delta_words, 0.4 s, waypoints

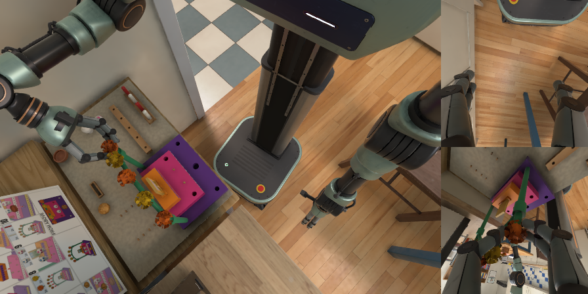R -315 535 173, 55 81 -21, 6 21 98, 25, tips 0 -21 146, 12 20 146, -12 22 147. L 309 968 49, 12 99 -4, 60 -4 80, 126, tips 0 75 145, 12 -74 147, -12 -74 147. Base. Camera 1592, -6 95 30, 100 7 0

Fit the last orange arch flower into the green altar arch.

R right 0 tipaway 0 open 5t500497500i500503500m500503500 L right 0 tipaway 0 B500500500
